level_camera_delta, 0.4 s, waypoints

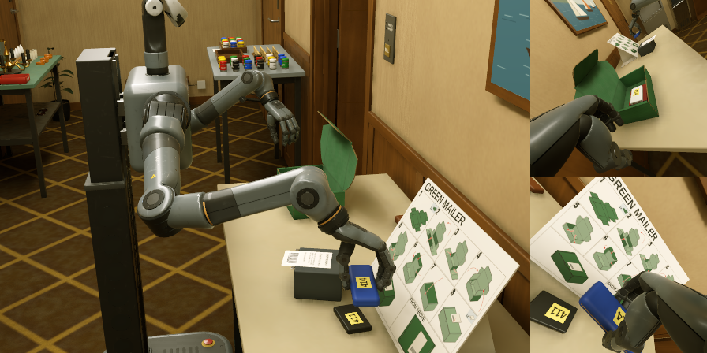R 191 663 1122, 5 98 -21, 100 -4 4, 47, tips 16 9 123, 26 73 125, 6 72 125, -15 71 121. L 42 669 2080, 9 99 -10, -61 14 78, 42, tips 17 -18 123, 26 -76 124, 6 -76 125, -15 -76 121. Base. Camera 1605, -1 36 93, 100 2 0

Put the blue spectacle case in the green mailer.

R484506650501497500486t502521498i499488497m500494498r500497499 L500500500500500500499t500500500i500500500m500500500r500500500 B500500500
